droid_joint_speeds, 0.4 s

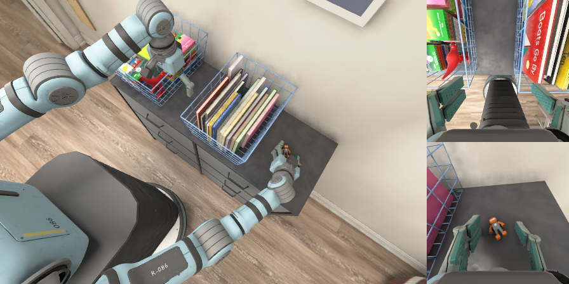R joints 45 24 39 44 -42 -28, 648 -397 33, 77 7 -64, 0 -99 -11, 69. L joints 90 -19 16 0 -105 19, 541 36 224, 0 0 -100, 0 -100 0, 120. Torso joints 284. Camera 301 -286 768, 27 18 -94, 59 -80 2

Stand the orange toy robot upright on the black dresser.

[0.06, -0.04, -0.18, -0.01, 0.12, -0.05, 0.43, 0.00, 0.00, 0.01, 0.00, -0.01, 0.00, 0.00, 0.000]
